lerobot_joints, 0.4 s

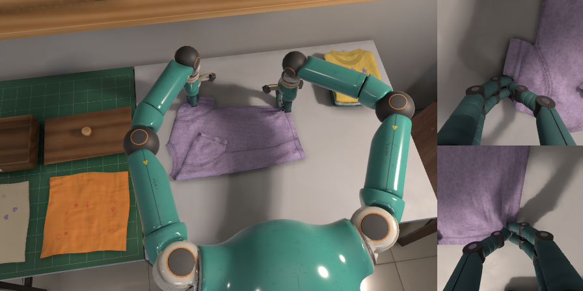R joints 122 60 -89 84 100 -82 49, 597 -181 18, 0 -1 -100, 100 0 0, 0, tips 0 -7 145, 12 4 146, -12 5 147. L joints 119 40 -78 52 -86 89 -142, 673 123 18, 0 -1 -100, -100 0 0, 0, tips 0 5 145, 12 -5 146, -12 -7 147. Torso joints 321. Base. Camera -27 165 1140, 41 -8 -91, -18 -98 0
{"right_j1.pos": 122.2, "right_j2.pos": 60.0, "right_j3.pos": -88.9, "right_j4.pos": 83.5, "right_j5.pos": 100.4, "right_j6.pos": -82.0, "right_j7.pos": 48.9, "right_grip.pos": 0, "right_thumb_x.pos": 0.0, "right_thumb_y.pos": -7.3, "right_thumb_z.pos": 145.4, "right_index_x.pos": 11.5, "right_index_y.pos": 4.0, "right_index_z.pos": 146.4, "right_middle_x.pos": -11.5, "right_middle_y.pos": 4.5, "right_middle_z.pos": 147.0, "left_j1.pos": 118.9, "left_j2.pos": 40.4, "left_j3.pos": -77.8, "left_j4.pos": 51.8, "left_j5.pos": -86.0, "left_j6.pos": 88.9, "left_j7.pos": -142.3, "left_grip.pos": 0, "left_thumb_x.pos": 0.0, "left_thumb_y.pos": 4.9, "left_thumb_z.pos": 145.5, "left_index_x.pos": 11.5, "left_index_y.pos": -5.2, "left_index_z.pos": 146.4, "left_middle_x.pos": -11.5, "left_middle_y.pos": -6.7, "left_middle_z.pos": 146.6, "t1.pos": 321.3, "forward.pos": 0.0, "left.pos": 0.0, "turn_left.pos": 0.0}

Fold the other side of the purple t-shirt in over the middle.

{"right_j1.pos": 122.4, "right_j2.pos": 61.5, "right_j3.pos": -88.7, "right_j4.pos": 86.3, "right_j5.pos": 99.0, "right_j6.pos": -80.7, "right_j7.pos": 50.3, "right_grip.pos": 0, "right_thumb_x.pos": 0.0, "right_thumb_y.pos": 24.7, "right_thumb_z.pos": 123.9, "right_index_x.pos": 11.5, "right_index_y.pos": -20.8, "right_index_z.pos": 131.5, "right_middle_x.pos": -11.5, "right_middle_y.pos": -21.2, "right_middle_z.pos": 131.3, "left_j1.pos": 120.1, "left_j2.pos": 42.6, "left_j3.pos": -78.0, "left_j4.pos": 56.6, "left_j5.pos": -87.1, "left_j6.pos": 88.8, "left_j7.pos": -139.0, "left_grip.pos": 0, "left_thumb_x.pos": 0.0, "left_thumb_y.pos": -27.5, "left_thumb_z.pos": 122.7, "left_index_x.pos": 11.5, "left_index_y.pos": 20.3, "left_index_z.pos": 131.9, "left_middle_x.pos": -11.5, "left_middle_y.pos": 20.3, "left_middle_z.pos": 131.7, "t1.pos": 321.2, "forward.pos": -0.1, "left.pos": 0.0, "turn_left.pos": 0.0}
